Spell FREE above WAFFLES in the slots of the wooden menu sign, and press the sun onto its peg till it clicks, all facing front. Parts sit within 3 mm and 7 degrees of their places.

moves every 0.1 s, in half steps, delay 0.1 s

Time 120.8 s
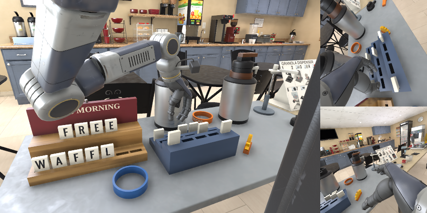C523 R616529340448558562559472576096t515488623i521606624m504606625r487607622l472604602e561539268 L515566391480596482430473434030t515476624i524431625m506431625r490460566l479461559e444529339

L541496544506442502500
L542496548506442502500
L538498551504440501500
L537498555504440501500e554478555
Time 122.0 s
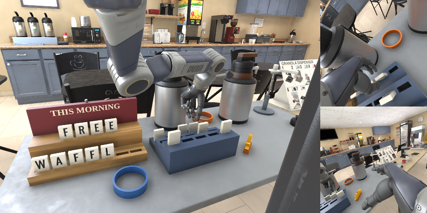C523 R616529340448558562559472576096t515488623i521606624m504606625r487607622l472604602e561538268 L535580419500597475537477410030t515476624i524431625m506431625r490460566l479461559e480523361

hold
hold
L499516497501502498500t500496500i499504500m500503500
L499534497t500495500i499505500m500504500
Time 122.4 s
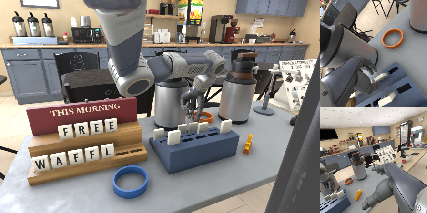C523 R616529340448558562559472576096t515488623i521606624m504606625r487607622l472604602e561538268 L535581419501597476537478410030t515476624i524431625m506431625r490460566l479461559e480523361

L499536497i500505500e503502499
L501528498t500496500i500505500m500504500
L500518500t500496500i500505500m500504500
L499510497t500496500i500505500m500504500
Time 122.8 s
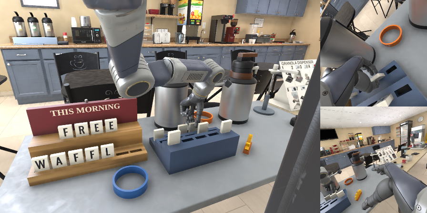C523 R616529340448558562559472576096t515488623i521606624m504606625r487607622l472604602e561539268 L535588419501597476537477410018t515470624i524437625m506436625r490460566l479461559e481524360

L499504497t500496500i500505500m500504500
Lt500496500i500505500m500504500
Lt500498500m500504500
L499498497t500501500i500500499m500504501
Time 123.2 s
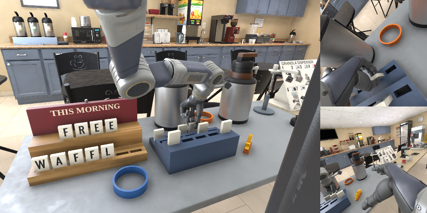C523 R616529340448558562559472576096t515488623i521606624m504606625r487607622l472604602e561539268 L535589419501597476537478410011t515467625i524442626m506441625r490460566l479461559e481525360

L499488497m500504500
L498474499t500495498i500503499m500500499
L498452499500504500500t500489497i499506499m500501498r500500498l500499499
L499434497500512500500t501486496i499507499m500503498r500500497l501500497
